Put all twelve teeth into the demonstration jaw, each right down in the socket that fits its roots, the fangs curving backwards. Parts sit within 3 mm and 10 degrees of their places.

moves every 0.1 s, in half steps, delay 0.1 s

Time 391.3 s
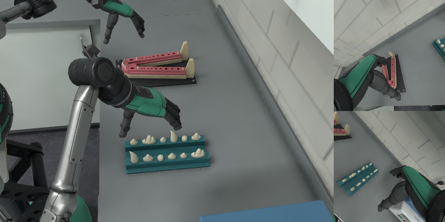C545 R492629368499600500592501540096t515488623i521606624m504606625r487607622l472604602e449629291 L469631464499600500408499461096t515512623i521394624m504394625r487393622l472396602e391623506

hold
R498492500e498490498 L498492500e504506494
R498476500e492470494 L498476500e513510487
R498458498e490452494 L498458498e517504477
R498452498e490446496 L498452500e515496475
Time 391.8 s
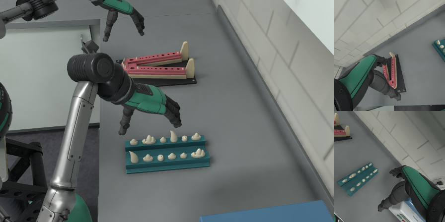C545 R492626368499600500592501539096t515488623i521606624m504606625r487607622l472604602e448627291 L469628464500600500408499461096t515512623i521394624m504394625r487393622l472396602e392624505

R498456500e490448496 L498456500e511492475
R502470500e490458496 L500472500e509500476
Re494478496 L502490500e511514479
Le509518486
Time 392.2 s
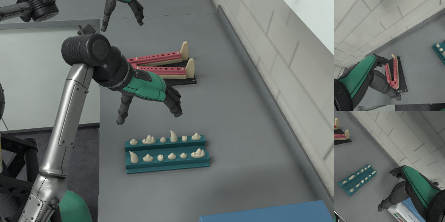C545 R492618367499600500592501540096t515488623i521606624m504606625r487607622l472604602e447617290 L468620464500600500408500461096t515512623i521394624m504394625r487393622l472396602e395623499

hold
L502496500
hold
B500500499
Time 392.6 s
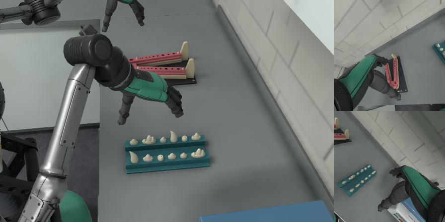C545 R492618368499600500592501539096t515488623i521606624m504606625r487607622l472604602e446616290 L469621464499600500408499461096t515512623i521394624m504394625r487393622l472396602e396625498

B500500492
B502501478
R500500500 B503502461
B504503447
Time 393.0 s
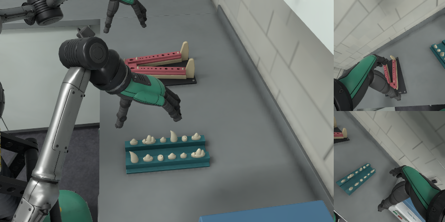C545 R491618363499600500593501536096t515488623i521606624m504606625r487607622l472604602e444616288 L472620460500600500406500465096t515512623i521394624m504394625r487393622l472396602e399625497

B505503436
B506503429
B506502426
B505502427
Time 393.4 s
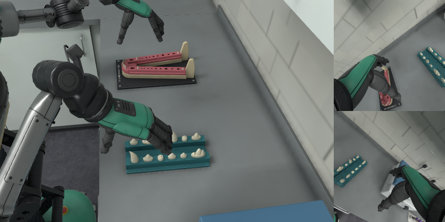C545 R486618342499600500598501518096t515488623i521606624m504606625r487607622l472604602e427616278 L485620442499600500402499483096t515512623i521394624m504394625r487393622l472396602e418625492

B505503433
B504503442
B503502456
B502501471
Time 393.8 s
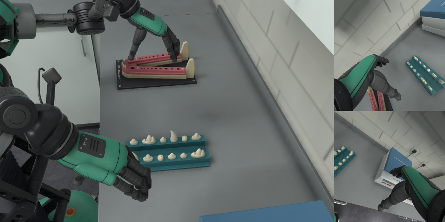C545 R477618323499600500600501500096t515488623i521606624m504606625r487607622l472604602e406616271 L494620420499600500400499501096t515512623i521394624m504394625r487393622l472396602e439625482

B501500487
hold
hold
hold
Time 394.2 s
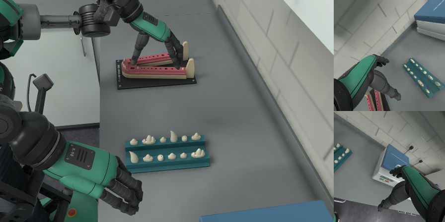C545 R474618319499600500600501496096t515488623i521606624m504606625r487607622l472604602e400616269 L495620416499600500400499504096t515512623i521394624m504394625r487393622l472396602e444625478

hold
Li499500500m500507500r500502500
Li497500500m500533494r500520501l501508504
Li495500500m501555473r501551487l503537506
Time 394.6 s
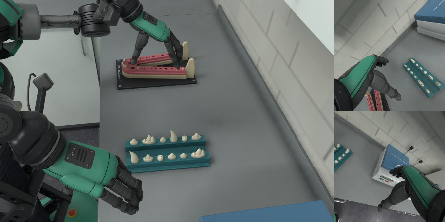C545 R474618319499600500600501496096t515488623i521606624m504606625r487607622l472604602e400616269 L495620416500600500400499504096t515512623i520394624m504399625r487395622l472396602e444625478

Li495500500m502550457r502562457l507561486
Lm502527461r502541448l506552460
Lr502514463l504526456
Lm500502493r501501487
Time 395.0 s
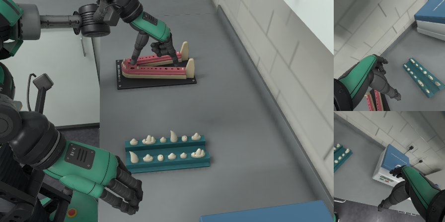C545 R474618319499600500600501496096t515488623i521606624m504606625r487607622l472604602e400616269 L495620416499600500400499504072t515512623i515395624m506456581r489460575l479461578e444625478

Lm500500495
Lr500500498l501500498
Ll501500498
Lr500500498
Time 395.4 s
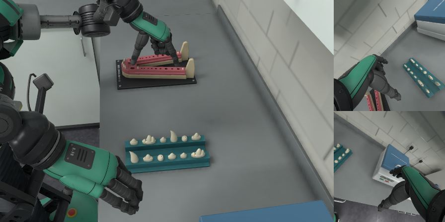C545 R474618319499600500600501496096t515488623i521606624m504606625r487607622l472604602e400616269 L495620416499600500400499504072t515512623i515395624m506456575r490460568l479462562e444625478

Lr500500498
Ll500500499
L504504498500504500500t500495502i500511502r500499499l500499498
L512514493502510500500t500489502i500517502e495494514
L521526487502520500500i500515501l500499499e493492518
L527534485504530498500t500488500i500511500
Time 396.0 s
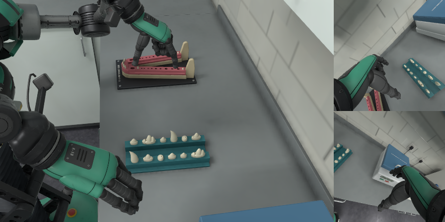C545 R474618319499600500600501496096t515488623i521606624m504606625r487607622l472604602e400616269 L496622416499600501400499507061t515507624i515405626m506456575r490460566l479461560e443625479

L527540485504536498500t500491500i500511500
L525540485504538498500t500491499i500511500
L521538487504538498500t500490500i500511500
L519536489504538498500t500490500i500512500
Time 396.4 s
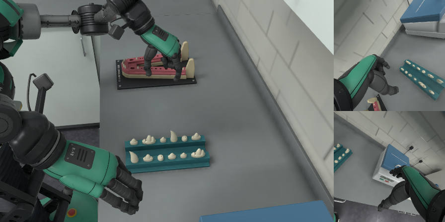C545 R474618319499600500600501496096t515488623i521606624m504606625r487607622l472604602e400616269 L501629413500600504405499530040t515494625i515420626m506456575r490460566l479461560e442627481

L514536491504538498500t500489500i500508500
L512534493502540496500t500491500i500506500
L510534495502540496500t500490500i500504500e492526502
L510536495502538496500t500500499i500504499
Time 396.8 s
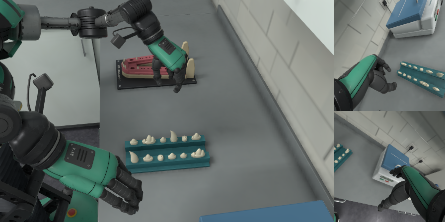C545 R474618319499600500600501496096t515488623i521606624m504606625r487607622l472604602e400616269 L505637411503600506417499556022t515481625i515431626m506456574r490460566l479461560e441630481

L510536493504538496500t500496499i500508498m500500498r500500498l500500498
L508536494504540496500t500496500i500501500m500500499r499500500l500501500
L506538494502540496500t500496500m500500501l500500501
L506538496502538496500t500496501m500500501r500500501l500500501
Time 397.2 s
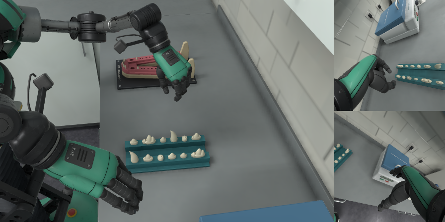C545 R474618319499600500600501496096t515488623i521606624m504606625r487607622l472604602e400616269 L507644409508599507436499576014t515476624i515437625m506456573r490460565l479461559e439634481

L506538498502538496500t500497499i500503499
L504542496502540496500t500498500i500499500
L504546496500540494500
L504548498500538494500
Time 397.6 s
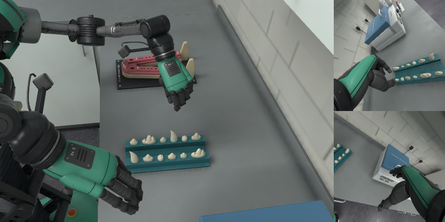C545 R474618319499600500600501496096t515488623i521606624m504606625r487607622l472604602e400616269 L508653409512599506459499591010t516472624i516436625m506457574r490460566l479461560e439637481

L504554498500536496500
L502558498502530496500
L502556500500520498500
L502546500500510498500
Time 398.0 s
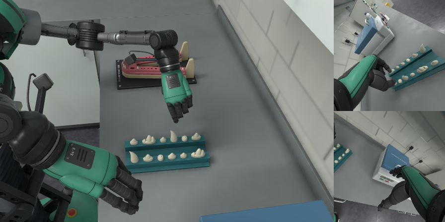C545 R474618319499600500600501496096t515488623i521606624m504606625r487607622l472604602e400616269 L509664408516599503483500599011t516472624i516434625m506456574r490460566l479461560e437641479

L500530500
hold
L498502500
hold
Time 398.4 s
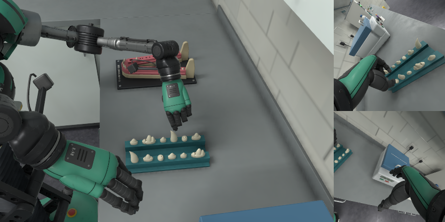C545 R474618319499600500600501496096t515488623i521606624m504606625r487607622l472604602e400616269 L509671408517598502488500599011t516472624i516434625m506456574r490460566l479461560e436643479

hold
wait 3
L504508500
L506518500500502500500
L504532498
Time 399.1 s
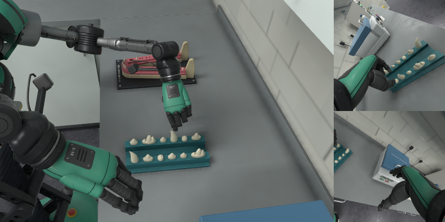C545 R474618319499600500600501496096t515488623i521606624m504606625r487607622l472604602e400616269 L510672408517598502488500599011t516472624i516434625m506456574r490460566l479461560e436643479

L502540498
L500546500
L500548500
L500544500
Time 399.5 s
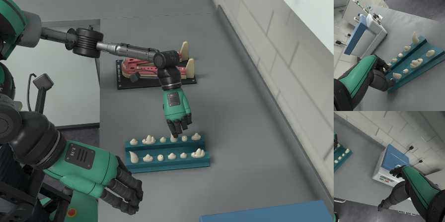C545 R474618319499600500600501496096t515488623i521606624m504606625r487607622l472604602e400616269 L510680408517599502488500599011t516472624i516434625m506456574r490460566l479461560e435646478

L500534500
L500522502
L500514502
hold
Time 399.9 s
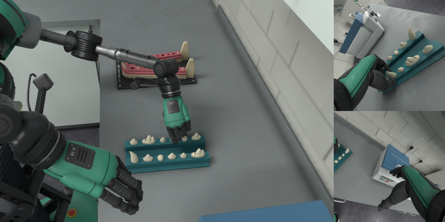C545 R474618319499600500600501496096t515488623i521606624m504606625r487607622l472604602e400616269 L510687408517598502488500599011t516472624i516434625m506456574r490460566l479461560e434649477

L500502500
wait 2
Lt500495500i500505500
hold
Li500505500
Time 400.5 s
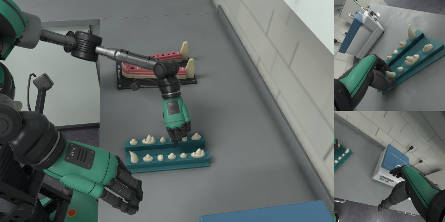C545 R474618319499600500600501496096t515488623i521606624m504606625r487607622l472604602e400616269 L510687408517598502488500599010t516471624i516435626m506456574r490460566l479461560e434649477

Lt499496500i500505500
Lt500499500i500502500
Lt500495498i501505498m500500498r500500498l500500499
L500494500m500500497r500500497l501500497
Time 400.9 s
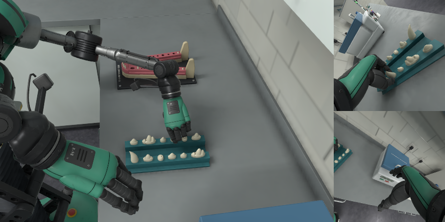C545 R474618319499600500600501496096t515488623i521606624m504606625r487607622l472604602e400616269 L510687408517598502488500599005t515468625i515439626m506456574r490460566l479461560e434649477

L500482500t501493498i501507498m500500497r500500497
L498460504m500500497r500500497l501500497
L496436510500498500500m500500497r500500497
L491426522500490500500m500500497l500499498e501472528
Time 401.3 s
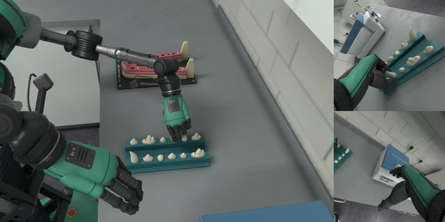C545 R474618319499600500600501496096t515488623i521606624m504606625r487607622l472604602e400616269 L510684408517598502488500599003t515467624i516440626m506456571r490460563l479461557e434648478

L484436537500476502500m500500497r500499498
L480454547500466502500l500499499
L480472545500462500500l500499499
L484480539500462500500
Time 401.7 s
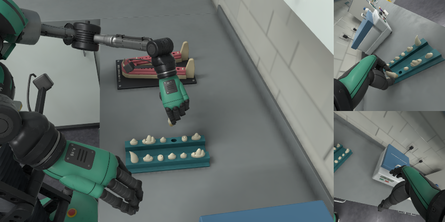C545 R474618319499600500600501496096t515488623i521606624m504606625r487607622l472604602e400616269 L507671415516599504474500597004t515467624i516441626m506456567r490459560l479460555e432644485

L484486537500462500500
L486486537500462500500
L484490537500462500500
L484490537500462500500
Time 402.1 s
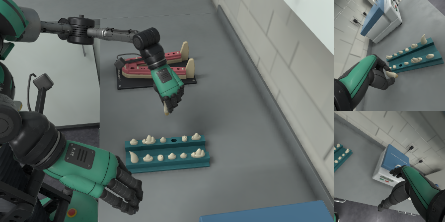C545 R474618319499600500600501496096t515488623i521606624m504606625r487607622l472604602e400616269 L504667423515598509449500586004t515467624i516441626m506456567r490459560l479459554e426643493

L484492537500462502500
L486492537500462502500
L486494537500460500500
L484496539500460500500
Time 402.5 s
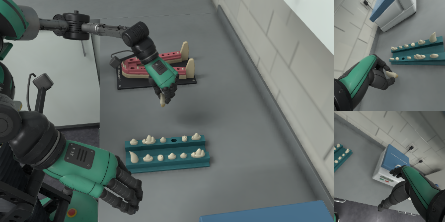C545 R474618319499600500600501496096t515488623i521606624m504606625r487607622l472604602e400616269 L501666431512599512428500569004t515467624i516441626m506456567r490459560l479459554e421642499

L484494539500462500500
L484496539502462500500
L484496537502462500500
L484498537500462500500
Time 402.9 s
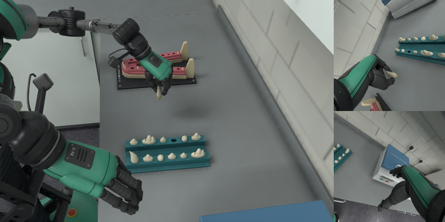C545 R474618319499600500600501496096t515488623i521606624m504606625r487607622l472604602e400616269 L497665439508599515411500546004t515467624i516441626m506456567r490459560l479459554e417641503

L486498537500462500500
L486498539500462502500
L484498539500462502500
L484498539502460500500
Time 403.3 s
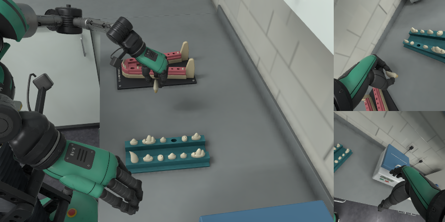C545 R474618319499600500600501496096t515488623i521606624m504606625r487607622l472604602e400616269 L494664447504599516402500521004t515467624i516441626m506456567r490459560l479459554e414640505

L484498539502460500500
L486498537500462500500
L486498537500462500500e496492508
L484500539500462502500
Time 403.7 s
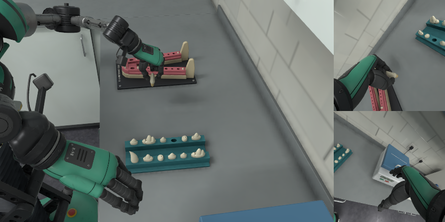C545 R474618319499600500600501496096t515488623i521606624m504606625r487607622l472604602e400616269 L491664455499599517400500493004t515467624i516441626m506456567r490459560l479459554e412639506

L484500539502462502500
L484500539502462500500
L486500539500462500500
L486500539500462500500
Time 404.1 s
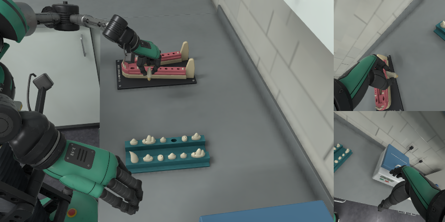C545 R474618319499600500600501496096t515488623i521606624m504606625r487607622l472604602e400616269 L488664463494598516406500466004t515467624i516441626m506456567r490459560l479459554e411638508

L484500539500460502500
L484500539500460502500
L484500539502462500500
L484500539502462500500
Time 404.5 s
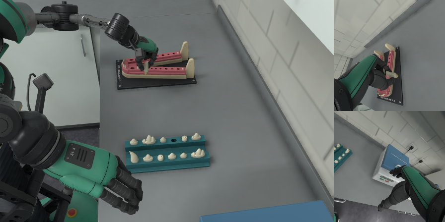C545 R474618319499600500600501496096t515488623i521606624m504606625r487607622l472604602e400616269 L484664471490599513419499441004t515467624i516441626m506456567r490459560l479459554e410638508

L484500539500462500500e500482506
L486500537500462500500e501452518
L486500539500462500500e501436522
L484500541500462502500e497438522
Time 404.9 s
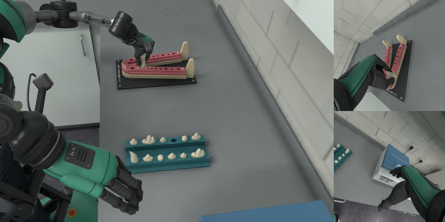C545 R474618319499600500600501496096t515488623i521606624m504606625r487607622l472604602e400616269 L481664479487599511438500422004t515467624i516441626m506456567r490459560l479459554e410634510

L484500541500462502500e499440516
L484500539500462500500e497444514
L484500539500462500500e500452508
L484502539500462500500e496460508
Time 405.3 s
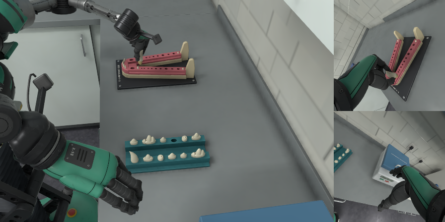C545 R474618319499600500600501496096t515488623i521606624m504606625r487607622l472604602e400616269 L478665487484598507461500408004t515467624i516441626m506456567r490459560l479459554e409622514

L484502539500462500500e496462506
L484504539500460500500e498464504
L484502541500460500500e496470504
L484504541500462502500e498476502
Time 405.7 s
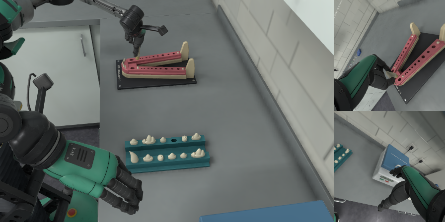C545 R474618319499600500600501496096t515488623i521606624m504606625r487607622l472604602e400616269 L474665495483599502488500401004t515467624i516441626m506456567r490459560l479459554e408614515

L484504539500462502500e494480504
L484506539500464500500e492486504
L482510541500468500500e492494504
L484512539500476500500e488498505
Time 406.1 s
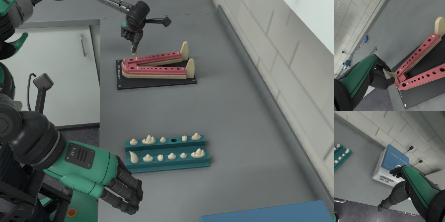C545 R474618319499600500600501496096t515488623i521606624m504606625r487607622l472604602e400616269 L471667503483598497516500401004t515467624i516441626m506456567r490459560l479459554e407610515

L486518531500484500500
L491516520
hold
hold
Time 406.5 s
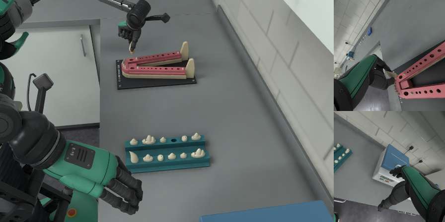C545 R474618319499600500600501496096t515488623i521606624m504606625r487607622l472604602e400616269 L468670509483598495528500404004t515467624i516441626m506456567r490459560l479459554e404610516

hold
hold
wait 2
L500500500
Lt502493499m500500499r500499499
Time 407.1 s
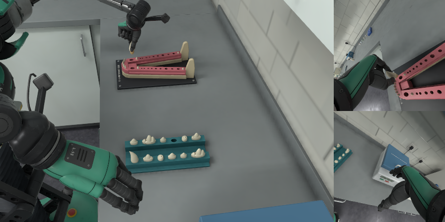C545 R474618319499600500600501496096t515488623i521606624m504606625r487607622l472604602e400616269 L468670510483598495528500404004t515467624i516441626m506456567r490459560l479459554e404610516

L500500500500498500500
hold
hold
L500504500
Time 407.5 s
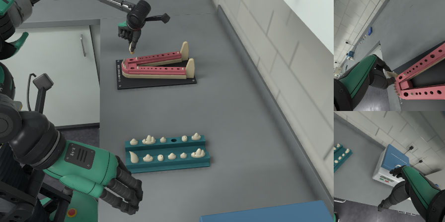C545 R474618319499600500600501496096t515488623i521606624m504606625r487607622l472604602e400616269 L468670510483598495529500404003t517467625i516440626m506456566r490458559l479459554e405610516

L498512500502500502500
L496520498
L496524498504502502500
L496522498504502502500
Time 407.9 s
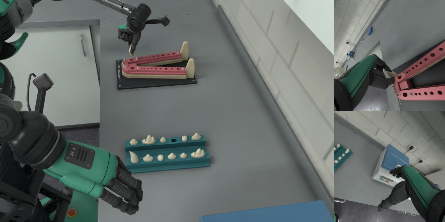C545 R474618319499600500600501496096t515488623i521606624m504606625r487607622l472604602e400616269 L468673509482598496529501404003t517467625i516440626m506456566r490458559l479459554e405611516

L498518498
L498514498500500502500
L500510500
L500512500t500493498i501507498
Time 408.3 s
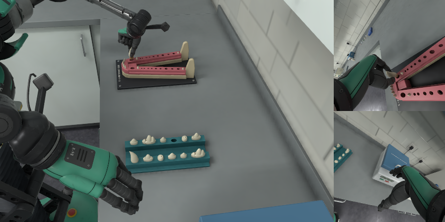C545 R474618319499600500600501496096t515488623i521606624m504606625r487607622l472604602e400616269 L467677509480598497528503404003t517467625i516440626m506456566r490458559l479459554e406611516

L500514500
L498516500
L500516500
L500514500
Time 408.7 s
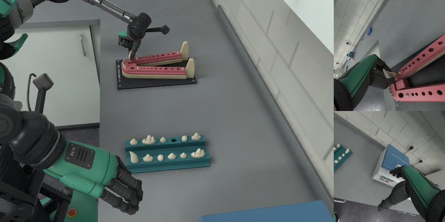C545 R474618319499600500600501496096t515488623i521606624m504606625r487607622l472604602e400616269 L467680509480598497528503404003t516467625i516440626m506456566r490458559l479459554e407612516

L500512500
hold
hold
hold
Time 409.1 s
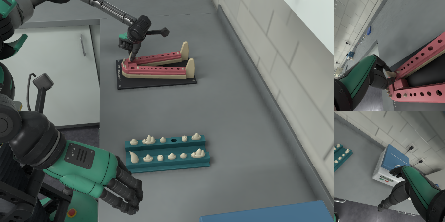C545 R474618319499600500600501496096t515488623i521606624m504606625r487607622l472604602e400616269 L467682509480598497528503404003t516467625i516440626m506456566r490458559l479459554e407613515

Lt500497499i500504499
Lt499500500i500501500
Lt500501500i500499500
Lt500502500i500498500
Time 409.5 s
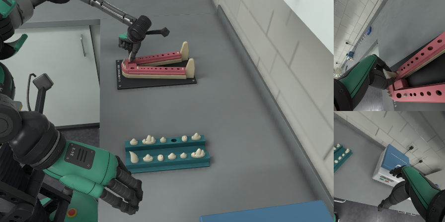C545 R474618319499600500600501496096t515488623i521606624m504606625r487607622l472604602e400616269 L467682509480598497528503404005t516468625i515439626m506456566r490458559l479459554e407613515

Lt501502500i500498500
L500498500t501503500i500497500
L500488500t500504500i500496500m500500502r500500502l500500502
L500472498t499503500m500500505r500501505l500502503
L500452490500502500500m500500505
L501438480500506500500m500500505r500502503l501501503
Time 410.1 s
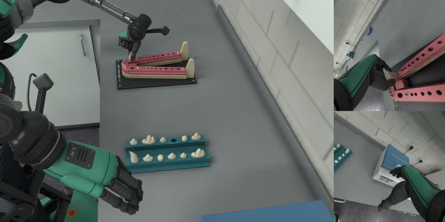C545 R474618319499600500600501496096t515488623i521606624m504606625r487607622l472604602e400616269 L467679509481598497528503404012t516472625i516435626m507456568r490458561l478460556e407612516

L504444460500518500500r500500502e502478500
L505460446500530500500r500500502e508476496
L505474442500538500500m500500501l500500501
L505482448500538500500l500500501
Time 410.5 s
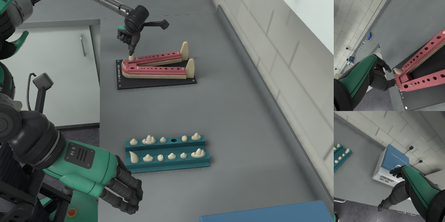C545 R474618319499600500600501496096t515488623i521606624m504606625r487607622l472604602e400616269 L468669502481598500516503401012t515473625i516434626m507456573r491459565l479461558e407608515

L504488452500538500500
L504490452500538500500
L504492452500538500500
L504492452498538500500
